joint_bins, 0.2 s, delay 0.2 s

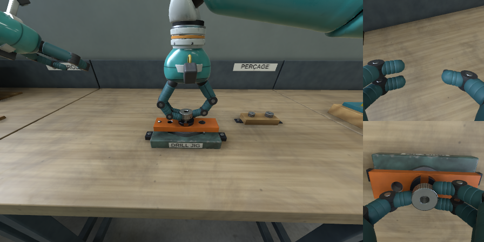R joints 77 26 -58 88 -108 100 158, 454 -12 914, 1 -1 -100, -6 100 -1, 22, tips 0 -20 128, 12 19 130, -12 19 130. L joints 47 81 -41 120 -134 46 -47, 552 284 1016, 79 -21 -58, -32 -94 -9, 45, tips 0 32 129, 12 -31 130, -12 -30 130. Torso joints 486. Base. Head 0 32. Camera 198 0 1065, 85 0 -53, 0 -100 0

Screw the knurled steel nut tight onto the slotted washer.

128 128 128 128 128 128 128 19 128 116 135 128 140 134 128 140 134 128 128 128 128 128 128 128 92 128 128 128 128 128 128 128 128 128 128 128 128 128 128 128
